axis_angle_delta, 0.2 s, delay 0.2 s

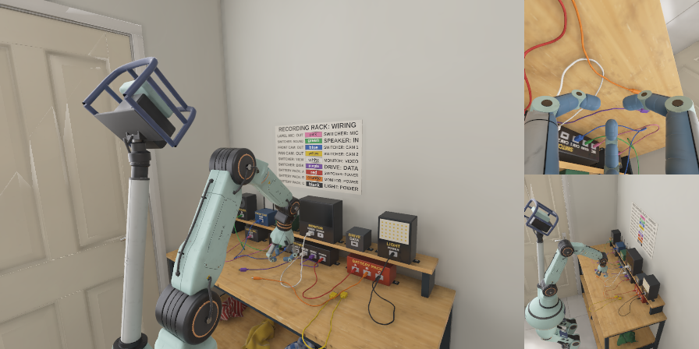R 448 121 118, 3 24 -97, -42 88 21, 34, tips 0 -25 133, 22 13 132, -22 12 133. Base. Camera -325 -543 628, 72 68 -15, 68 -73 -5

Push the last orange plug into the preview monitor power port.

position: -2.1 8.9 -4.3; rotation: -0.16 -0.06 0.99 32.4; thumb: 0.0 0.0 0.0; index: 0.0 0.0 0.0; middle: 0.0 0.0 0.0
base: 0.0 0.0 0.0
